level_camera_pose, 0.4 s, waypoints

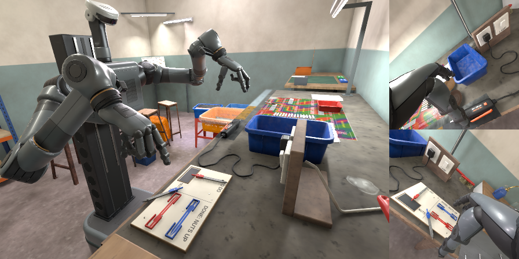R -132 228 409, 0 100 0, 90 0 -43, 71, tips 17 -13 122, 29 105 124, 6 44 79, -13 40 69. L 150 154 848, 0 100 0, -90 0 43, 96, tips 17 13 122, 29 -106 123, 6 -107 125, -13 -40 67. Base. Camera 370, -2 37 93, 100 5 0
R467557352500600500590500457071t500500500i500500500m500500500r500500500 L538538462500600500410500543096t500500500i500500500m500500500r500500500 B500500500

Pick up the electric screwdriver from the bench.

R470557354500600500594500465053t500511502i499483499m500500497r500500497 L536546462500600500410500543081t500488502i499512501m500512500 B500500499
